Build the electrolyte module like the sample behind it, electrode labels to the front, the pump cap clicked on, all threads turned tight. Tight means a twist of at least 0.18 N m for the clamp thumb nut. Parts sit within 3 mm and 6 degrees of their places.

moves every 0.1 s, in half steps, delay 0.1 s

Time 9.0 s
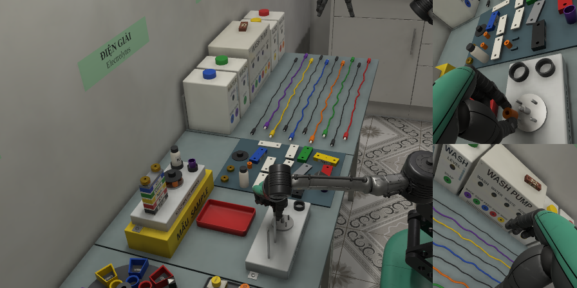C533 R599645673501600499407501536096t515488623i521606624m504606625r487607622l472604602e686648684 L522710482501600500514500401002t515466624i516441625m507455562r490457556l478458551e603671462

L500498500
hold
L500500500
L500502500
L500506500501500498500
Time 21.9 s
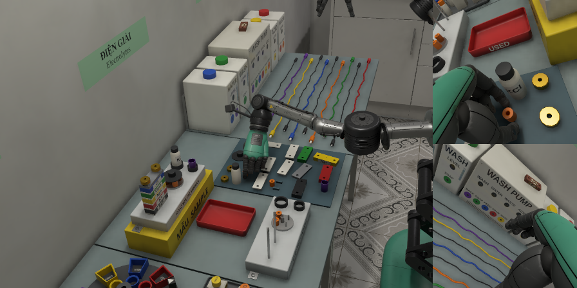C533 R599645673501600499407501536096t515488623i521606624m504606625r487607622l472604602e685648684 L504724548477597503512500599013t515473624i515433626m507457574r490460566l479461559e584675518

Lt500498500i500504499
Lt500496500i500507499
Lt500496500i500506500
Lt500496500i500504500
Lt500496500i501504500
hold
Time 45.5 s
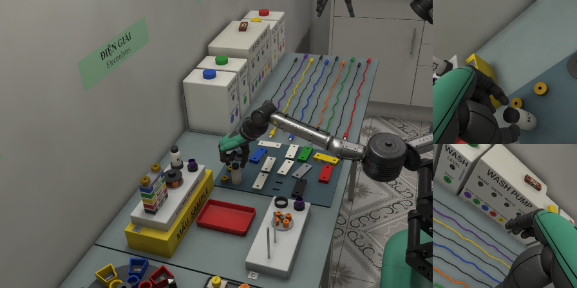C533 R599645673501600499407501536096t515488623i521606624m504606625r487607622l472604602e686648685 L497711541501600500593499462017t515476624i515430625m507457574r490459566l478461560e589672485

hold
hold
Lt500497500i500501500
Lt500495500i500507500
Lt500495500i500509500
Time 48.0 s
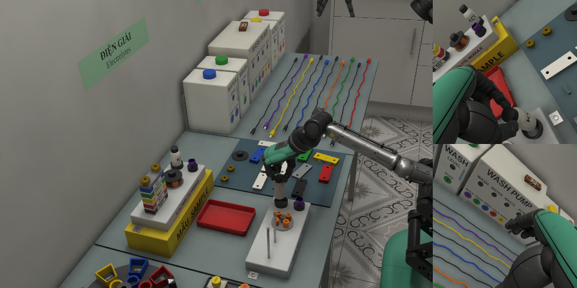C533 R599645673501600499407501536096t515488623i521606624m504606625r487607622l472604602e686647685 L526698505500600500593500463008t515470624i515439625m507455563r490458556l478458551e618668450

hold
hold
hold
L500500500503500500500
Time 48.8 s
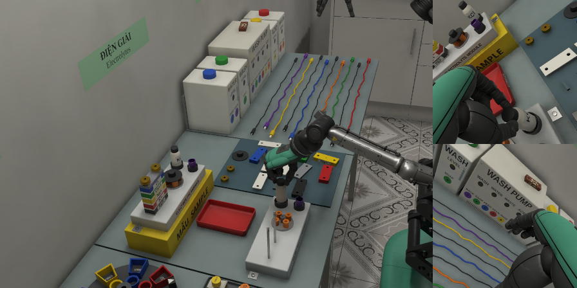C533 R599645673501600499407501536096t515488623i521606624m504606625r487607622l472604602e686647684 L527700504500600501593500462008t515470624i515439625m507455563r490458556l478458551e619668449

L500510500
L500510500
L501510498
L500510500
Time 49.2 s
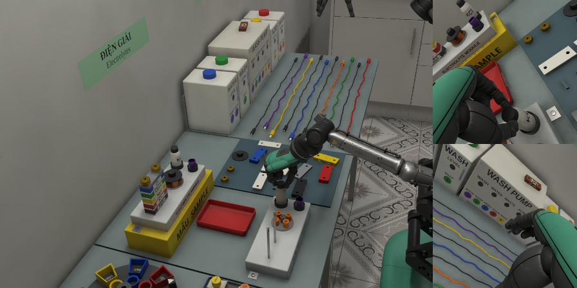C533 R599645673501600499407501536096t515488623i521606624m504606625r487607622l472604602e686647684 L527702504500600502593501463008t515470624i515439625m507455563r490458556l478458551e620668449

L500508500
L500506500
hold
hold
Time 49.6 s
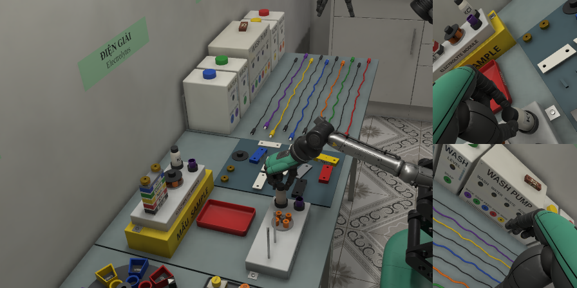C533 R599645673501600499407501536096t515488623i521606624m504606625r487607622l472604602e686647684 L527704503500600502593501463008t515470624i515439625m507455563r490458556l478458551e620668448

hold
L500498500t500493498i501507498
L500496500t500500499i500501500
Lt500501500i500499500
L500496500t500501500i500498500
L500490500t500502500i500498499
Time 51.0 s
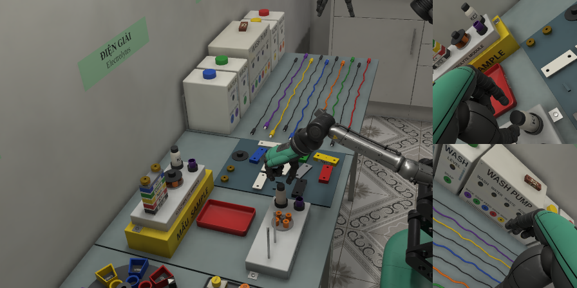C533 R599645673501600499407501536096t515488623i521606624m504606625r487607622l472604602e686647685 L527698503500600502593501463017t515476624i515430625m506457571r490459562l478460557e619668449

Lt500504501i500495501m500500504
Lt500515502i500485502m499499520r500502515l502503506
Lt500527501i502475501m498472545r499490540l501501527
Lt501530498i503472497m498448546r497455554l497477547
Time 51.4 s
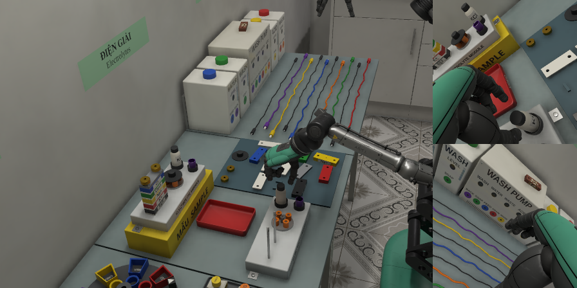C533 R599645673501600499407501536096t515488623i521606624m504606625r487607622l472604602e686647684 L527698503500600502593501463031t515485626i515420627m505458586r490462573l479462562e619668449

Lt501522497i502480497m499446530r498438541l491442540
Li504489497m500463508r499449516l492436516
Lt500504499i503496499m500481500r500473501l495459497
Lr500487498l500484494
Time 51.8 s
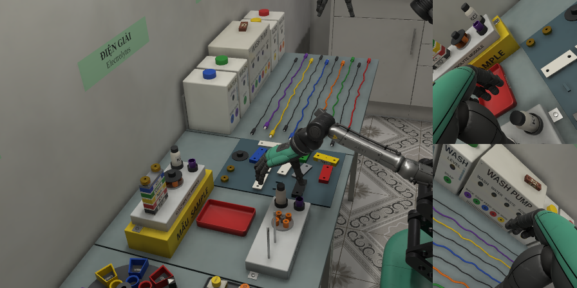C533 R599645673501600499407501536096t515488623i521606624m504606625r487607622l472604602e686647684 L527698503500600502593501463096t515512623i519395624m504400626r488402623l471405607e619668449

L500498503t500498501i501507502m500503500r500501499l501502501
L494494516t500492501i500513501m500512500r500510499l501509504
L488492535t500488501i500515501m500512500l501510504
L480500560t500487501i500511500m500511500r500511500l501509503
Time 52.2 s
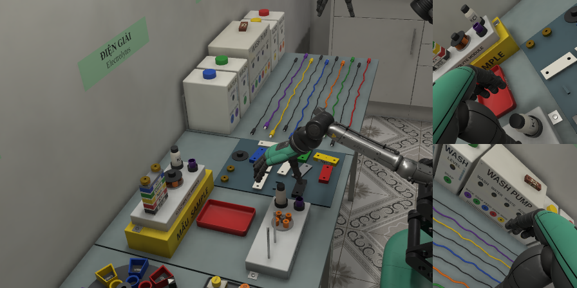C533 R599645673501600499407501536096t515488623i521606624m504606625r487607622l472604602e686647684 L526697506500600502593501463089t515508624i521405626m504403625r487404622l472405607e618668450

L472512581i500511500m500512500r500512500l500509502e445502542
L466526600i500512500m500512500r500512500l500512501
L462532613499500502500t500497498i500511500m500512500r500512500l500513500
L461538617t500492499i500512500m500512500r500512500l500511500
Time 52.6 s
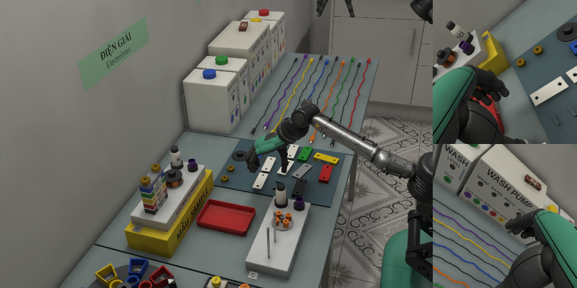C533 R599645673501600499407501536096t515488623i521606624m504606625r487607622l472604602e686648684 L519702526500600501593500462060t515496625i521421625m504419626r487419622l473421609e604669461

L461538617t500490500i500505500m500511500r500510500l500504500
L463538616t500489500i500505500m500505500r500505500l500504500
L461538617499500502500t500488500i500503500m500503500r500503500l500502500
L460538616t500497500i500501500
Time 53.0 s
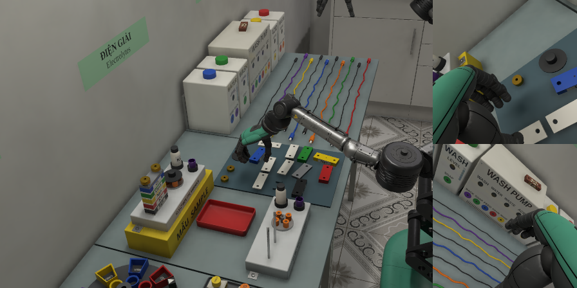C533 R599645673501600499407501536096t515488623i521606624m504606625r487607622l472604602e686648684 L511708547500600501593500462041t515485625i521428626m504429626r487428622l472427609e594672474

L462536613t500497499i500504499m500503499e463504606
L467532599t500498500i500501500m500501500
L473524583
L481522558500500500500t500493499i500503500m500501500
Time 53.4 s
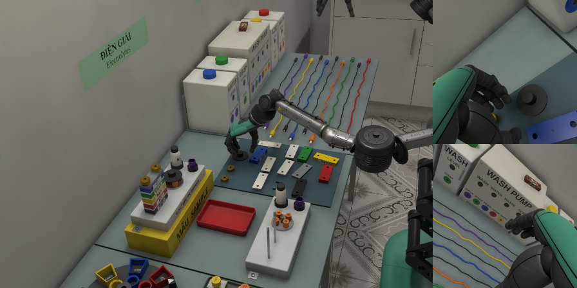C533 R599645673501600499407501536096t515488623i521606624m504606625r487607622l472604602e686647684 L504715569500600500593500462034t515480624i521431625m504431625r488430622l472428609e586673496

L486514538t500498500i501500500m500499500
L493506518t499498500i500499500m500499500
L498502506i500498500m500499500
hold
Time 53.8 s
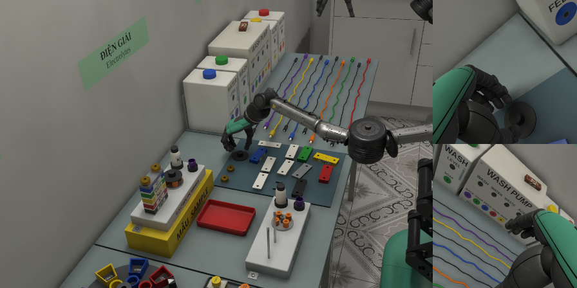C533 R599645673501600499407501536096t515488623i521606624m504606625r487607622l472604602e686647685 L501718576501600500593499462031t515477624i521431625m504430625r488430622l472428609e584674507

hold
L498512499
L500526500
L500530500
L501524498
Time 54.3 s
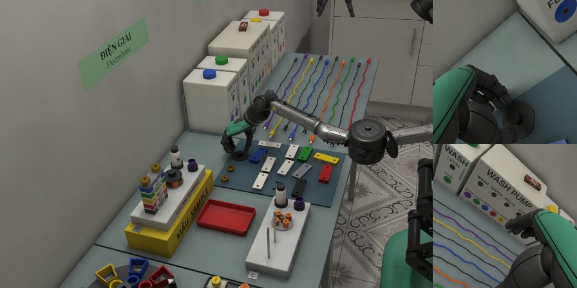C533 R599645673501600499407501536096t515488623i521606624m504606625r487607622l472604602e686647684 L501721576500600500593500462031t515476624i521430625m504430625r488430622l472428609e584675507

L501514498
hold
hold
L500498500t500497500i500502500m500503500r500503500l500503500
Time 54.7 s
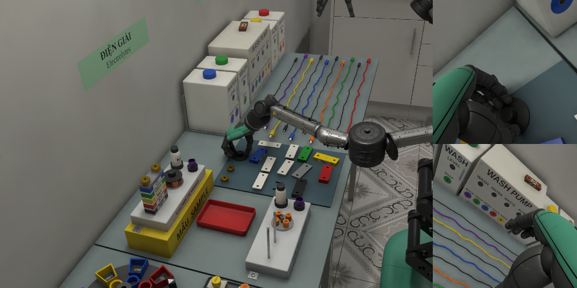C533 R599645673501600499407501536096t515488623i521606624m504606625r487607622l472604602e686647685 L501724576500600500593500462031t515476624i521430625m504430625r488430622l472428609e584677507

Lt500495500i500505500m500505500r500505500l500505500
Lm500505500r500505500l500505500
Lt500496500i500505500m500505500r500505500l500505500
Lt500496500i500505500m500505500r500505500l500505500
Lt500496500m500504500
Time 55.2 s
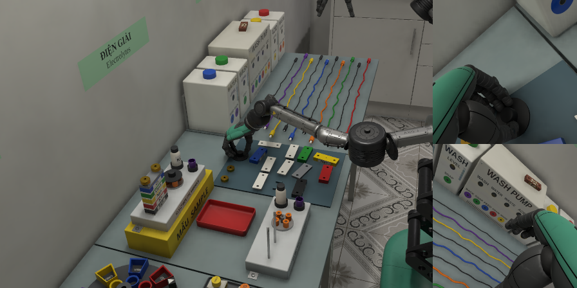C533 R599645673501600499407501536096t515488623i521606624m504606625r487607622l472604602e686647685 L501724576500600500593500462021t515471624i521435625m504435625r488435622l472433609e584677507

Lt500498500i500501500m500501500r500503500l500503500
Lt501493498i500503499m500501499r500504500l500504500
Lt501486495i500507497m500503498
Lt502481493i500510496m500505497
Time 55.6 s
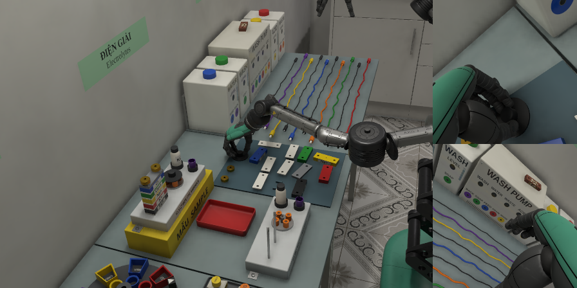C533 R599645673501600499407501536096t515488623i521606624m504606625r487607622l472604602e686647685 L501724576500600500593500462016t515469624i521438626m504438625r488440622l472438609e584677507

L501496498t502483494
L501480493i499511497m500507498r500501500l500501500
L503462484
L510454464r500501500
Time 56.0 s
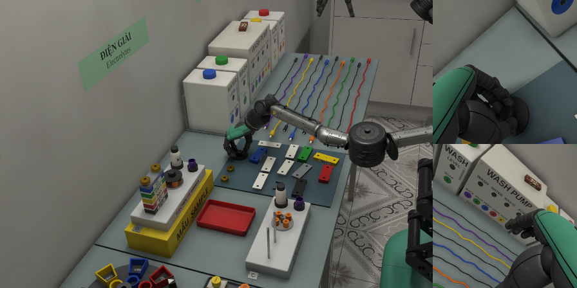C533 R599645673501600499407501536096t515488623i521606624m504606625r487607622l472604602e686647685 L501723576500600500593500462013t515467623i522438625m504438625r488442622l472440609e584676507

L516454439t501484495
L523456409e515482410
L529456387e527482393
L531456373e536484388
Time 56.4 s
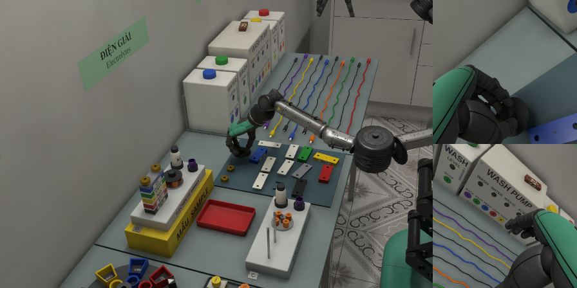C533 R599645673501600499407501536096t515488623i521606624m504606625r487607622l472604602e686647685 L504713564500600500593500462013t515467624i521438625m503438625r488443622l472441609e586673494

L532456372e547488395
L534458370498500499500e553490403
L534456370e556484411
L534458370
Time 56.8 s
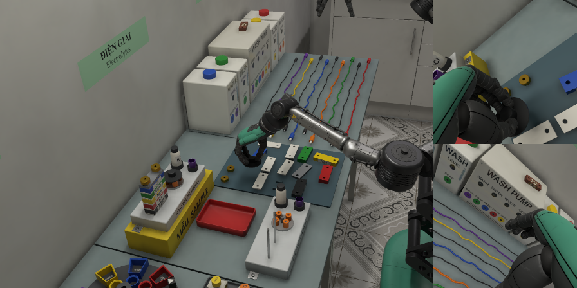C533 R599645673500600499407501536096t515488623i521606624m504606625r487607622l472604602e686647684 L511704538499600500593501463013t515467624i521438625m503438625r488443622l472441609e596670472

L532458372
L532466369
L532480372
L529496387
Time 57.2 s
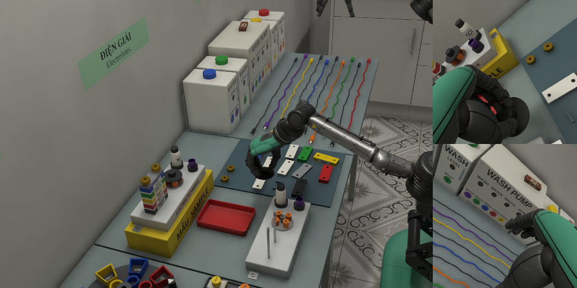C533 R599645673501600499407501536096t515488623i521606624m504606625r487607622l472604602e686647684 L518697512500600500593500463013t515467624i521438625m503438625r488443622l472441609e609668456

L523514406
L517538425
L514554438
L511550454
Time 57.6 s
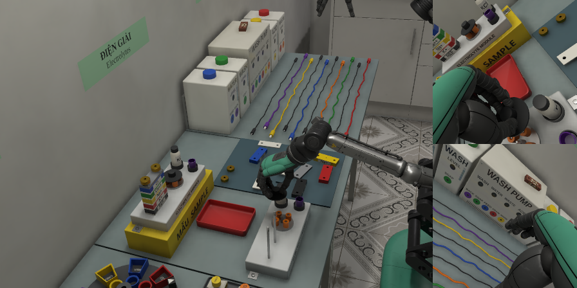C533 R599645673501600499407501536096t515488623i521606624m504606625r487607622l472604602e686647685 L524699491500600500593500463013t515467624i521438625m503438625r488443622l472441609e621667448

L509536468
L505520486
hold
hold
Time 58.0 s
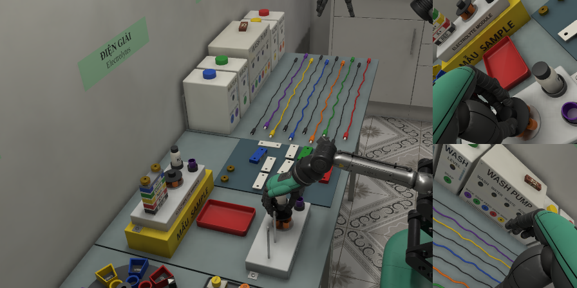C533 R599645673501600499407501536096t515488623i521606624m504606625r487607622l472604602e686647685 L526708484500600500593500463013t515467624i521438625m503438625r488443622l472441609e626667445

hold
hold
L504500498
L506502500502500501500
L506506500
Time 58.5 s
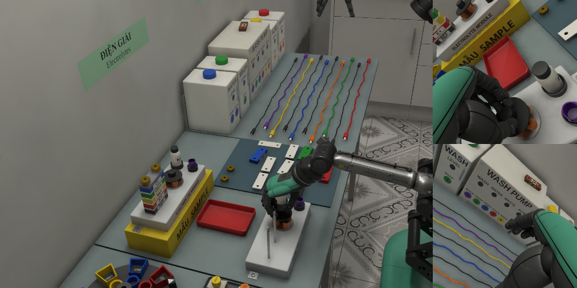C533 R599645673501600499407501536096t515488623i521606624m504606625r487607622l472604602e686647684 L526708484500600500593500463013t515467624i521438625m503438625r488443622l472441609e626667445

L503508500
L500510500t500485495i499511496
L500510500
L500508500
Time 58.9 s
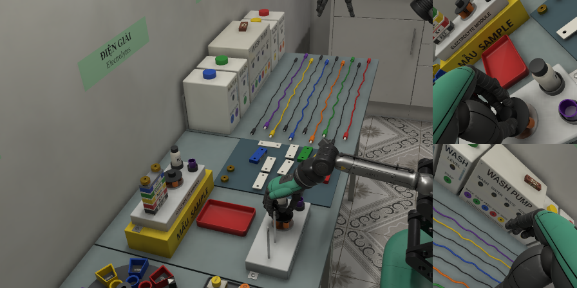C533 R599645673501600499407501536096t515488623i521606624m504606625r487607622l472604602e686647684 L526709484500600500593500463013t515467624i521438625m503438625r488443622l472441609e627667445

L500506500
L500504500
hold
hold
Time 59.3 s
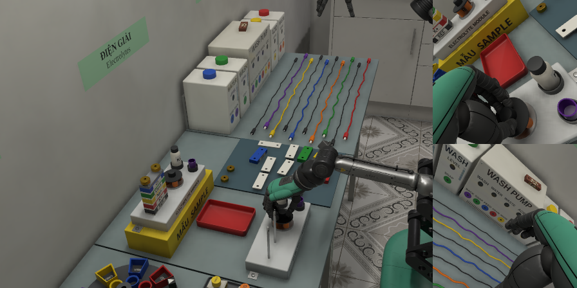C533 R599645673501600499407501536096t515488623i521606624m504606625r487607622l472604602e686647684 L526710484500600500593500463013t514467624i521439625m503438625r488443622l472441609e627667445

L501504498
L501510498
L500514500
L500518500501500498500
L498522499
L500528497
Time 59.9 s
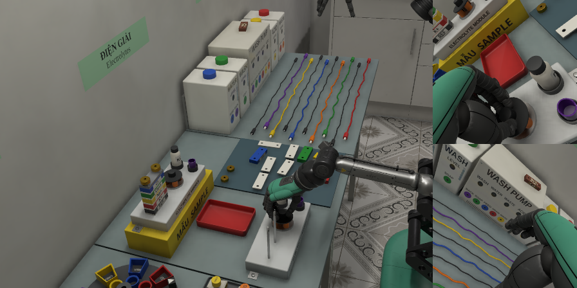C533 R600645673500600499407501536096t515488623i521606624m504606625r487607622l472604602e686647685 L526711484499600501593501463013t514468624i521439625m503439625r488443622l472441609e627667445

L500532497t502483495
L496502499500500500500t503482494i500509497m501504498
L497502500500500497500
L497504500
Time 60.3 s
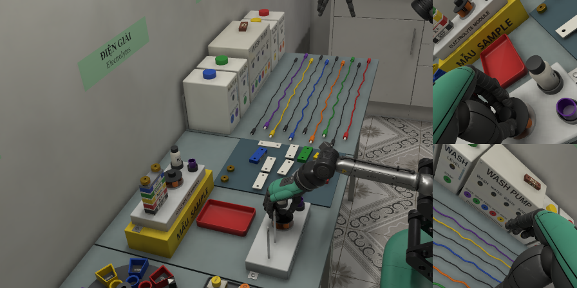C533 R600645673500600499407501536096t515488623i521606624m504606625r487607622l472604602e686648685 L526711484499600501593501463013t514468624i521439625m503438625r488443622l472441609e627667445

hold
hold
hold
L500502500t501485495i499508498m500504499
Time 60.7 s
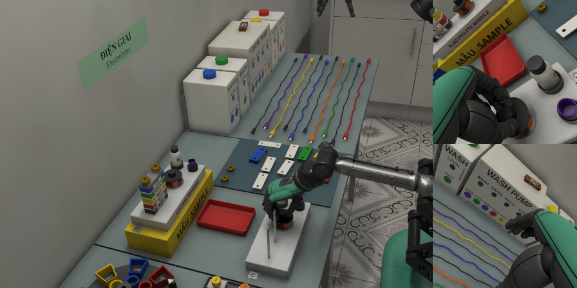C533 R599645673501600499407501536096t515488623i521606624m504606625r487607622l472604602e686647684 L526711484500600501593501463014t515468624i521439625m504438625r488443622l472441609e627667445

Lt501494498i500503499m500502499
L500500500t500501500i500500499m500499500
L499496502t500501500i500499500r500499500l500499500
L500480506t500502500i500498500m500498500r500497500l500497500
L501460511t500502500i500498500m500498500r500496500l500496500
L501450530t500504500i500496500m500495500r500494500l500494500
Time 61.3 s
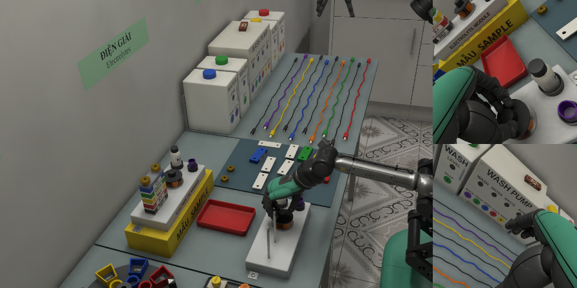C533 R599645673501600499407501536096t515488623i521606624m504606625r487607622l472604602e686647685 L526708485500600501593501463018t514470624i521437625m504437625r488441622l472439609e627667445

L499452552501502498500t500507500i500492500m500493500r500487500l500488500
L496460584m500494500r500490500
L495470607501502498500r500492500l501492500
L495490618501502498500t501502501
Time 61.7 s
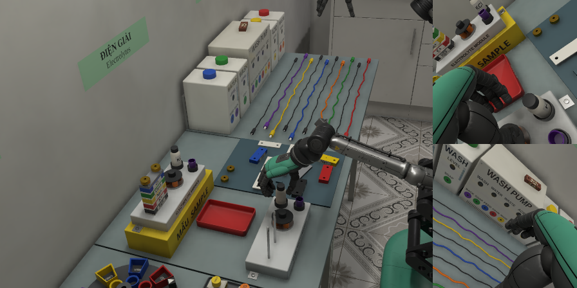C533 R599645673501600499407501536096t515488623i521606624m504606625r487607622l472604602e686647685 L525699501501600502592500462032t514477624i521429625m504429625r487429622l472427609e619668449

L497514616504502498500
L497538619504502498500m500499500
L497554625504502498500e444514549
L496560629504504498500
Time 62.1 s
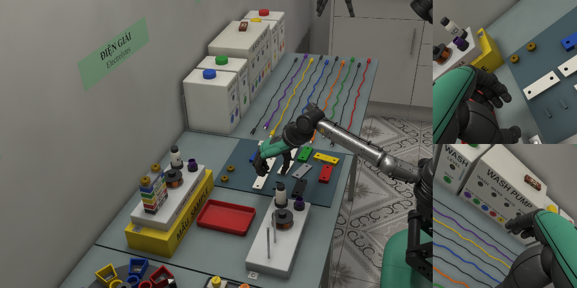C533 R599645673501600499407501536096t515488623i521606624m504606625r487607622l472604602e686647685 L524703523502600504592500461034t515478625i521429625m504428625r487428622l473426609e610670455

L496560626
L495554615503502500500
L497546598503502500500
L499534571
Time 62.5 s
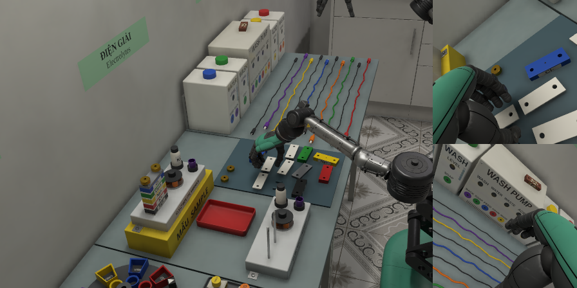C533 R599645673501600499407501536096t515488623i521606624m504606625r487607622l472604602e686648684 L523715548503600506591499459034t515478625i521429625m504428625r487428622l473426609e599675468

L500524548503500500500
L499510523
L499502507
hold
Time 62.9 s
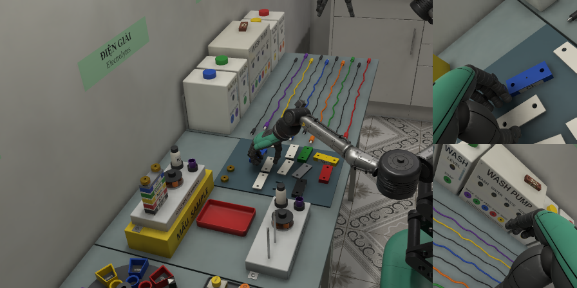C533 R599645673501600499407501536096t515488623i521606624m504606625r487607622l472604602e686648684 L523720557503600507591500459034t515478625i521429625m504428625r487428622l473426609e594678475

hold
hold
hold
L501500498
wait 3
L501510498
L501522498
L500528500
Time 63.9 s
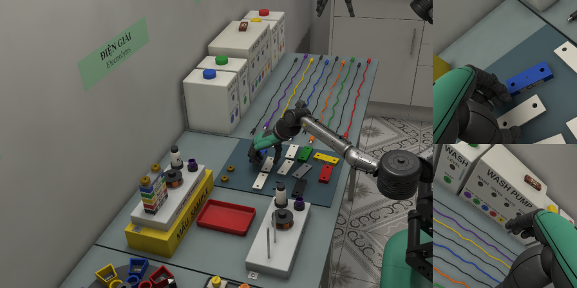C533 R599645673501600499407501536096t515488623i521606624m504606625r487607622l472604602e686648685 L523720556503600507591500459034t515478625i521429625m504428625r487427622l473426609e595678474

L500522500
L500512500
hold
hold
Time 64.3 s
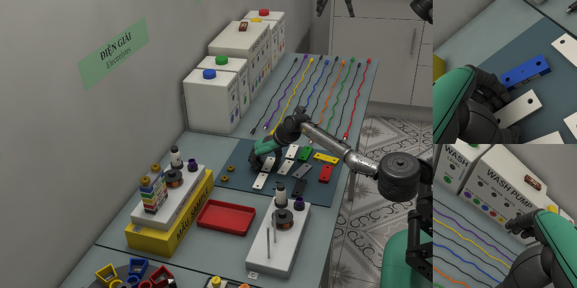C533 R599645673501600499407501536096t515488623i521606624m504606625r487607622l472604602e686648685 L523725556503600507591500459034t515478625i521429625m504428625r487428622l473426609e595679474

hold
Lt500493500i500503501m500504501r500505500l500504500
hold
Li500504500m500505500r500505500l500504500
Lt500498499i500502499m500501499r500505500l500505500
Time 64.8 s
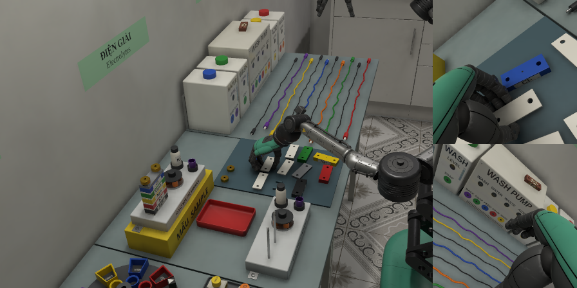C533 R599645673501600499407501536096t515488623i521606624m504606625r487607622l472604602e686648685 L523725556503600507591500459027t515473625i521431626m504431626r487432622l473429609e595679474

Lt500493498i499504499m500501499r500505500l500506500
Lt501487496i499506498m500502499
Lt501484495i499508498m500503499
Lt500485496r500503499
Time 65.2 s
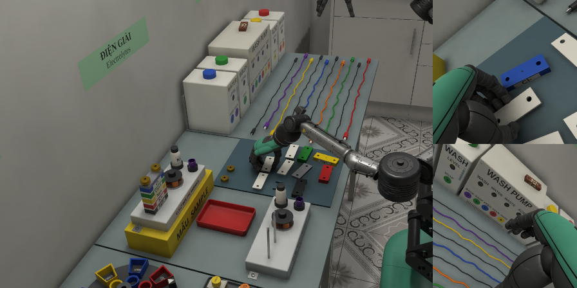C533 R599645673501600499407501536096t515488623i521606624m504606625r487607622l472604602e686648685 L523725556503600507591500459024t516472624i521432625m504432625r487435622l473435609e595679474

L500490497t500487496
L501472493
L499456480
L497448460500502500500e511476478
